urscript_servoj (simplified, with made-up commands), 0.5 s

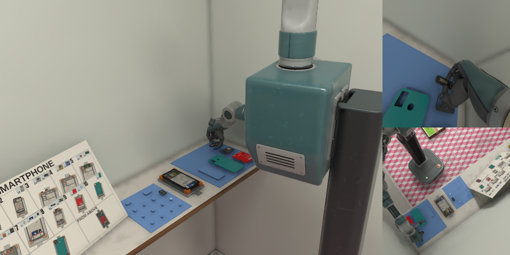R joints 17 46 -11 66 39 -46 13, 563 -499 886, 0 0 -100, 95 -32 0, 7, tips 18 31 106, 18 62 108, 6 44 64, -10 41 58, -21 41 53. Torso joints 860. Base. Camera -190 711 1630, 54 -74 -41, -82 -57 -5
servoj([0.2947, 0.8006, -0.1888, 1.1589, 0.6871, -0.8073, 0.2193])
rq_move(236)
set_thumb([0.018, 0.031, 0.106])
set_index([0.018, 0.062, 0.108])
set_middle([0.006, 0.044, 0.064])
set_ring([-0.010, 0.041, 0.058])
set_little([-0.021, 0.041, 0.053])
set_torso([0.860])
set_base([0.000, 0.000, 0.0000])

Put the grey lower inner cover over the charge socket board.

servoj([0.1016, 0.7100, -0.1870, 1.5890, 0.3826, -0.9976, 0.5668])
rq_move(255)
set_thumb([0.018, 0.034, 0.105])
set_index([0.018, 0.058, 0.106])
set_ring([-0.010, 0.042, 0.058])
set_little([-0.021, 0.041, 0.052])
set_base([0.000, 0.000, 0.0003])
